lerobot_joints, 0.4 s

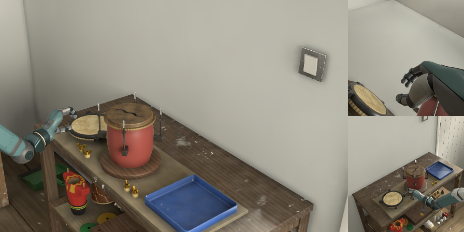R joints -16 7 135 -61 0, 596 173 136, 85 25 -46, 44 13 89, 28, tips 15 25 124, 24 69 126, 7 68 125. Torso joints 350. Base. Camera -134 -1314 1029, 56 68 -47, 78 -62 2
{"j1.pos": -16.3, "j2.pos": 6.6, "j3.pos": 134.7, "j4.pos": -60.6, "j5.pos": 0.1, "grip.pos": 30, "thumb_x.pos": 14.9, "thumb_y.pos": 25.3, "thumb_z.pos": 124.1, "index_x.pos": 23.6, "index_y.pos": 68.9, "index_z.pos": 125.6, "middle_x.pos": 6.8, "middle_y.pos": 68.5, "middle_z.pos": 125.2, "t1.pos": 349.5, "forward.pos": 0.0, "left.pos": 0.0, "turn_left.pos": 0.0}

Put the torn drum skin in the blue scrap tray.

{"j1.pos": -6.6, "j2.pos": 0.8, "j3.pos": 138.3, "j4.pos": -63.0, "j5.pos": 0.1, "grip.pos": 32, "thumb_x.pos": 15.0, "thumb_y.pos": 24.0, "thumb_z.pos": 124.0, "index_x.pos": 23.6, "index_y.pos": 70.2, "index_z.pos": 125.6, "middle_x.pos": 6.7, "middle_y.pos": 69.5, "middle_z.pos": 125.2, "t1.pos": 349.5, "forward.pos": -0.2, "left.pos": 0.0, "turn_left.pos": 0.0}
